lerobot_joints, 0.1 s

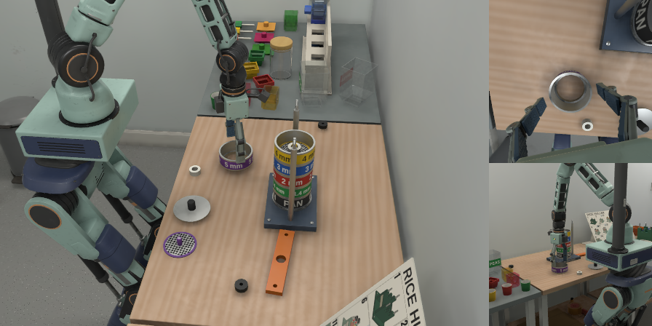R joints -39 36 -23 128 37 23 -35, 382 116 59, -1 0 -100, 35 -94 0, 115. Torso joints 355. Base. Camera 568 -1011 934, -11 76 -64, 99 12 -2
{"j1.pos": -38.5, "j2.pos": 36.1, "j3.pos": -23.0, "j4.pos": 127.6, "j5.pos": 36.5, "j6.pos": 23.0, "j7.pos": -35.2, "grip.pos": 83, "t1.pos": 354.5, "forward.pos": 0.0, "left.pos": 0.0, "turn_left.pos": 0.0}

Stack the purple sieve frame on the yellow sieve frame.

{"j1.pos": -35.6, "j2.pos": 38.4, "j3.pos": -19.7, "j4.pos": 127.5, "j5.pos": 38.6, "j6.pos": 19.7, "j7.pos": -37.3, "grip.pos": 83, "t1.pos": 354.6, "forward.pos": 0.0, "left.pos": -0.1, "turn_left.pos": 0.0}
